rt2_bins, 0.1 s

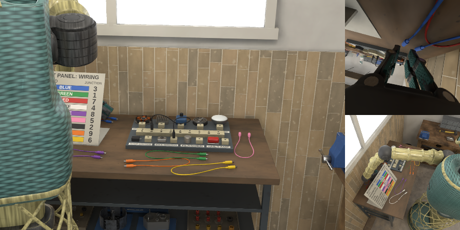R 767 -323 51, -32 -76 -56, 92 -38 -1, 24. Base. Camera -1227 -275 775, 92 -16 -35, -17 -99 2

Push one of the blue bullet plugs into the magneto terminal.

0 127 127 123 128 128 127 201 128 128 128
